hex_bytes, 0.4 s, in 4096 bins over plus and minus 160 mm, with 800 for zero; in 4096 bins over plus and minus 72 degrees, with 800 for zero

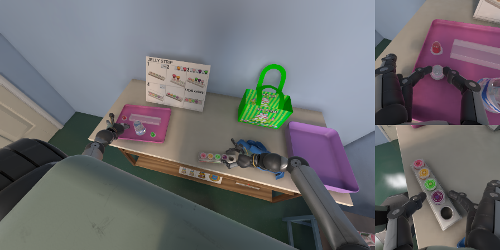R 208 744 310, -64 66 39, 52 1 85, 45, tips 0 -32 145, 23 99 132, 0 31 147, -23 102 129. L -413 759 528, -8 64 76, 100 6 5, 18, tips 0 19 145, 23 -86 142, 0 -17 146, -23 -83 143. Base. Head 22 55. Camera 790, 0 82 57, 100 0 0

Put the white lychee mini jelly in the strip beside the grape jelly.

90180C71D802805804A28800800800800800800800800800800800800A978E254E7BF8AB94BF93800800800800825812800800800800800800800800800800800
